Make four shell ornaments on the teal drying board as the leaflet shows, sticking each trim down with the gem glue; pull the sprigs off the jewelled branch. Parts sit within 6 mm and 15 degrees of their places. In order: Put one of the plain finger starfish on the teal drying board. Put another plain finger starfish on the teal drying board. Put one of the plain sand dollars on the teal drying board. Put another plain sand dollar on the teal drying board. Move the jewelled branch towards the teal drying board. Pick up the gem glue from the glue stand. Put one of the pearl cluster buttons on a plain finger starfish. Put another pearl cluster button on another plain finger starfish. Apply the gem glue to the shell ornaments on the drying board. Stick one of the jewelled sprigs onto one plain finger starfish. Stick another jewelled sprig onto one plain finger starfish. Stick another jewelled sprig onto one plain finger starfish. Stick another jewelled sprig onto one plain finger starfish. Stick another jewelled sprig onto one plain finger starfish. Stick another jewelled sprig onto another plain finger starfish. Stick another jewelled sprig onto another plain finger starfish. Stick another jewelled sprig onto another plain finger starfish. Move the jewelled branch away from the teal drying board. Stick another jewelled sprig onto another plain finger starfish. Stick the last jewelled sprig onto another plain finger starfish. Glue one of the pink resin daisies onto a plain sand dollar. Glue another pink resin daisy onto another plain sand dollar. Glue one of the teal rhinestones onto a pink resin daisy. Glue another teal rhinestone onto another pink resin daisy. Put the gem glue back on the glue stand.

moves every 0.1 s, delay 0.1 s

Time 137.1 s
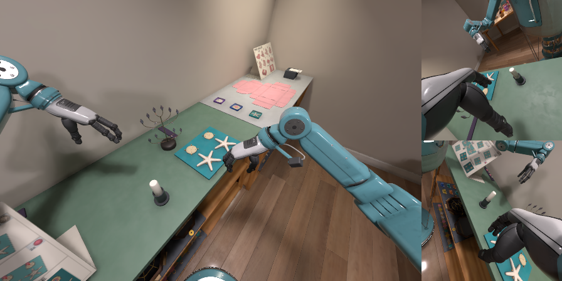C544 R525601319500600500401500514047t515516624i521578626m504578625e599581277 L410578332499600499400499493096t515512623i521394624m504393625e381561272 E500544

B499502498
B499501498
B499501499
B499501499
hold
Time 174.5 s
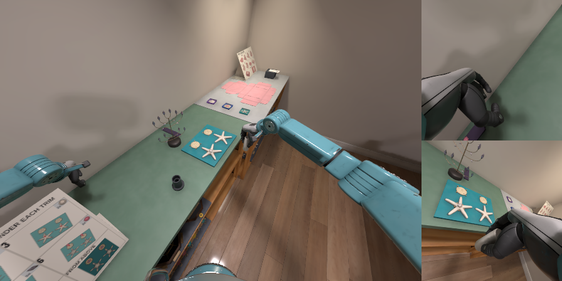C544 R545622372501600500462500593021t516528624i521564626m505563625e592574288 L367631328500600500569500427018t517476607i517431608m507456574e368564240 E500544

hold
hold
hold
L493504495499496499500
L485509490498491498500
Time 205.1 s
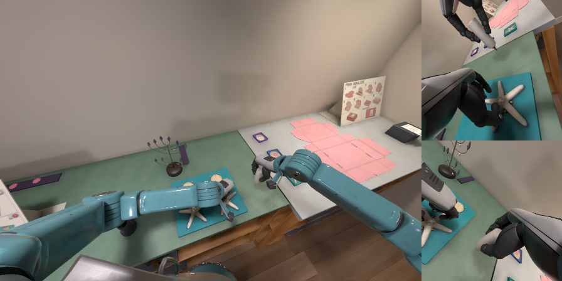C544 R550627329500600500467500595021t516528625i522564626m504562625e609583254 L516648317500600500443500418017t517476607i517431608m506457574e429599287 E510544

L500490500
hold
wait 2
Lt500500501i500499502
Lt501505508i499492510m500499511
Lt501518517i500478517m499486535
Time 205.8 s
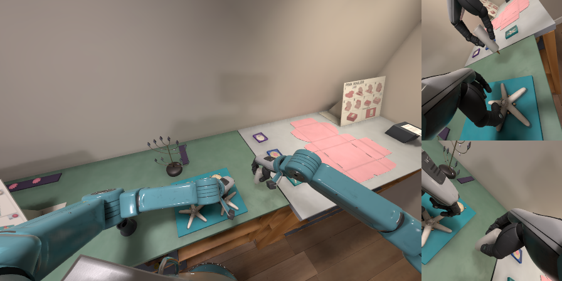C544 R550627329500600500468500595021t516528625i522564626m504562625e609583254 L516645317500600500443500418019t517477609i517428612m506457577e429599287 E510544

Lt501528516i502471514m498463547
Lt498530508i504477506m499442538
Li502487499m499449516
Li503494499m500475502
Lt499504499m500489499
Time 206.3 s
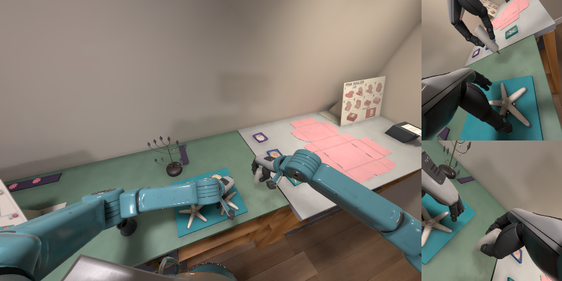C544 R550627329500600500468500595021t516528625i522564626m504562625e609583254 L516645317500600500443500418096t516510624i520396625m504398625e429599287 E510544

hold
hold
L492497500501500500500t500497501i500503501m500504500
L484493500502501501500t500492502i500508501m500510500
L479491500507504503500t500489501i500511500m500511500
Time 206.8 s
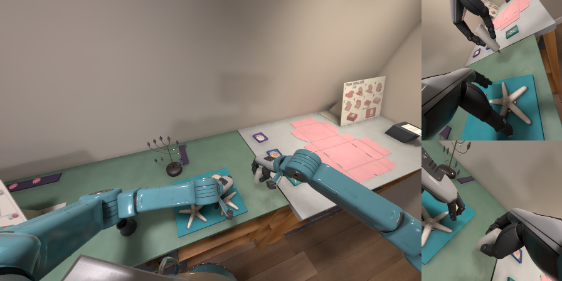C544 R550627329500600500467500595021t516528625i522564626m504562625e609583254 L512644317499600501442501418095t516509624i521400626m504398625e425598287 E510544

L476490500512508505500t500488501m500512500e477491502
L470487500517511508500t499490500i500504498m500512500e471488501
R499500500 L464485501521513510500t499490500i500506499m500512500e465485498
R492500498500499500500 L460484503523514511500t500490500i500511500m500512500
R484500496500497500500 L459484506523515511500t500491500i500512500m500512500
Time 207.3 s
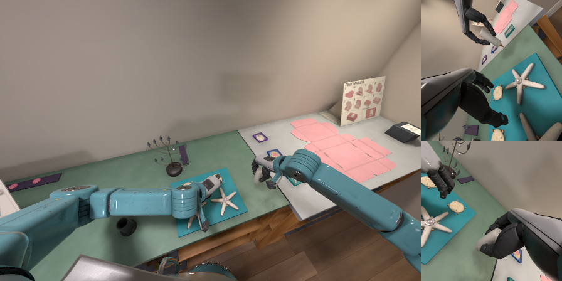C544 R549627329500600500467500594021t516528625i522564626m504562625e609584255 L495636319489593536426516435062t515492625i521414625m504417626e408591286 E510544

R475501494500494500500 L458485509524515511500t500491500i500512500m500512500
R467501492500493500500 L459486512524514511500t500492500i500512500m500512500
R458501490500491500500 L460487514524514511500t500491500i500512500m500512500
R452501488500490500500 L460487517524515511500t500490500i500511500m500506500e464469485
R450501488500489501500 L460488520524515511500t500489500i500506500m500504500
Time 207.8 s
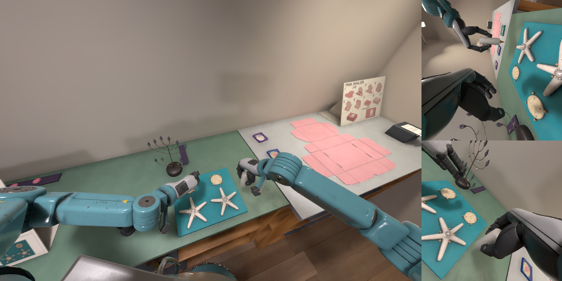C544 R529627324500600500454500589021t516528625i522564626m504562625e600588260 L473627328489564576408522468031t515479625i521433626m504435626e386577279 E510544

R449502488499489501500 L461490523524514511500t500498499i500502499m500502499
R448502488499489501500 L460493523524514511500t500495498i500505499m500503499
R448501487500489501500 L459496523524515511500t500498500i501500500m500501500
R449501487500489500500e468502515 L460503520523514511500t500494499i500502500m500501500
R450501488500489500500 L462511516520512510500t501494499i500502499m500501499
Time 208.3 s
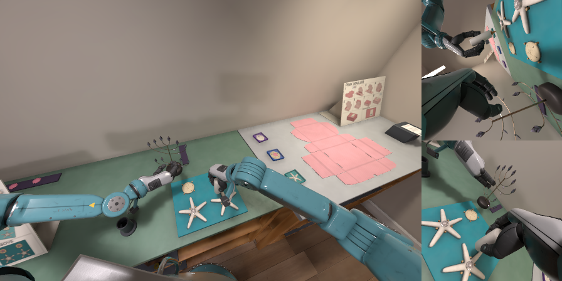C544 R504628318499600499438500578021t516528625i522564626m504562625e586592267 L454622339501528596401511498020t515472624i521437625m504437625e376567271 E510544

R453502489500490501500 L466521510515510507500t500499500i499500500m500499500
R458504490500491501500 L472529506511507505500t500499500i499500500m500501500
R466507491500492501500 L479530505t500497500i500502500m500501500
R474510493500494501500 L485525507502501501500t500496499
R486512496 L492515510t500501501i501499501m500499501
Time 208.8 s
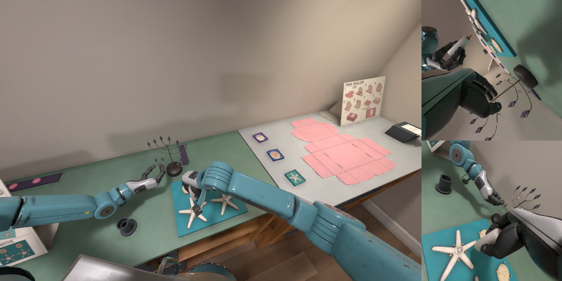C544 R482631313499600498426500567021t516528625i522564626m504562625e569592272 L439634344513508599401500513014t515468624i521439625m504438625e377569271 E510544

R495512499 L498507512i500497501m500498501
R499509500 L500503509
R500504500 L500501504
hold
hold
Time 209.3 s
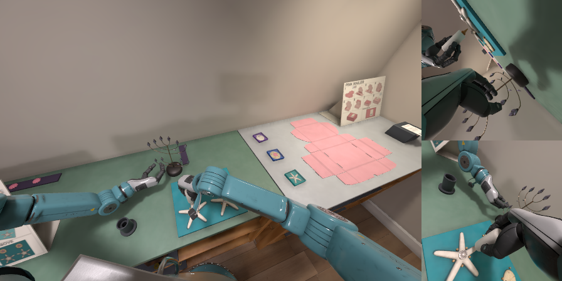C544 R479635312498600498425500566021t516528625i522564626m504562625e566594271 L438638349513508599401500513018t515469625i521437625m504436626e380573273 E510544

R500500500
hold
L500500500
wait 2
L502501507
L503502514499500499500
L503502518e508503512
L503501518
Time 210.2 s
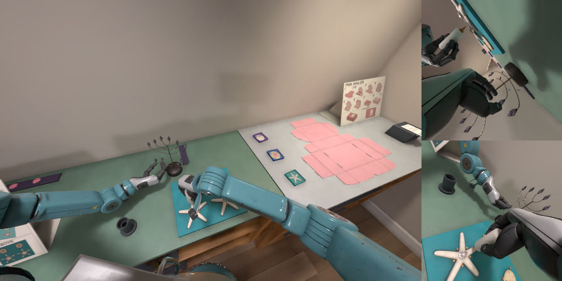C544 R479635312498600498425500566021t516528625i522564626m504562625e566594271 L438638352513509599401501513018t515469625i521437625m504436626e382574276 E510544

L503500515
L502501511
L500501506
L500500503
hold
